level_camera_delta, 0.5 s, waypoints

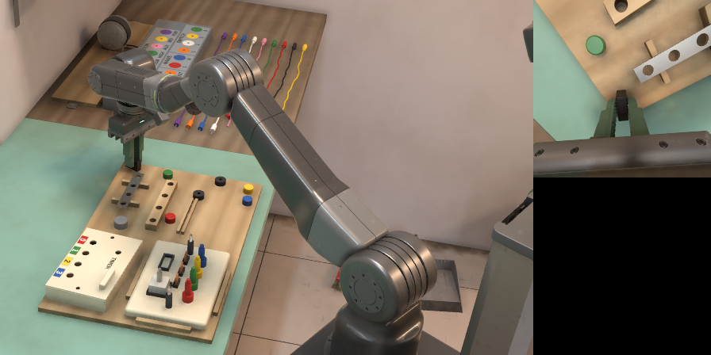R -207 1070 1626, 0 100 0, -58 0 -81, 16. Base. Camera 1107, 5 56 83, 100 -8 0

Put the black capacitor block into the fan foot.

R501478495500498500484 B500500500
